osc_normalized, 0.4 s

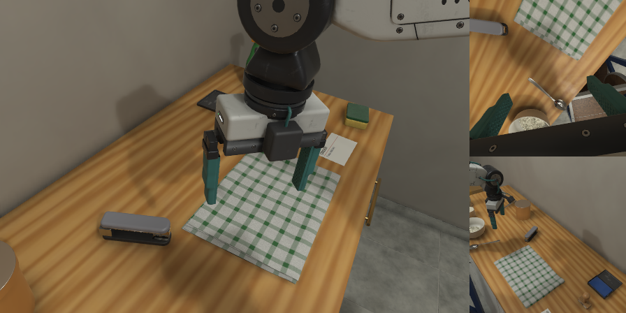R 561 305 227, 0 0 -100, 0 -100 0, 110. Camera 286 452 516, 72 -29 -62, -30 -95 10

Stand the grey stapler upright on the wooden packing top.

[0.061, 0.066, -0.006, 0.000, 0.000, 0.112, -0.67]
